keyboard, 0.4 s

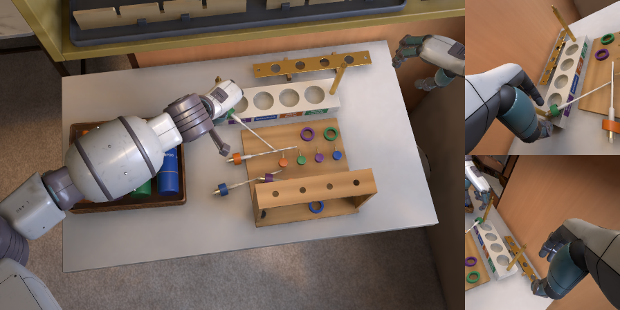R 413 921 534, -20 96 21, -68 -29 67, 50, tips 21 23 153, 30 93 155, 6 93 154. L -30 1060 499, -11 98 16, -60 7 -80, 21, tips 22 -29 152, 23 -87 154, 8 -54 92. Base. Camera 1195, 0 94 34, 100 0 0

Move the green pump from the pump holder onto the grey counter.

R> d59 f3 w5 q3 j1 L> d18 f26 w28 k1 j4 z3 thumb -1 12 2 index -2 -11 2 middle 0 0 3
